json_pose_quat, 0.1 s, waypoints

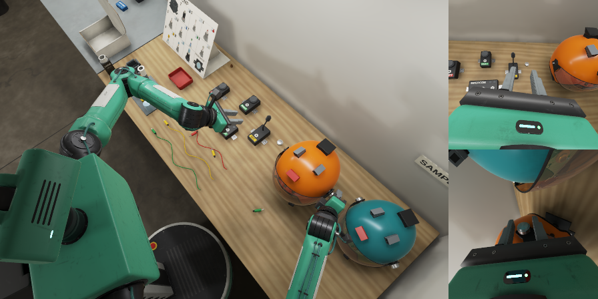R 754 -150 157, 67 39 -63, -63 -14 -76, 39. L 575 248 300, 76 0 -65, 0 -100 0, 33. Base. Camera 367 -309 1205, 11 45 -89, 89 -44 -12
{"right": {"position": [0.754, -0.150, 0.157], "rotation": [0.394, -0.733, 0.525, -0.177], "gripper": 0.039}, "left": {"position": [0.575, 0.248, 0.300], "rotation": [0.001, 0.908, 0.001, 0.419], "gripper": 0.033}, "base": [0.000, 0.000, 0.000]}

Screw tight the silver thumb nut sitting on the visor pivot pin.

{"right": {"position": [0.756, -0.148, 0.158], "rotation": [0.564, -0.637, 0.408, -0.332]}, "left": {"position": [0.576, 0.249, 0.300]}}
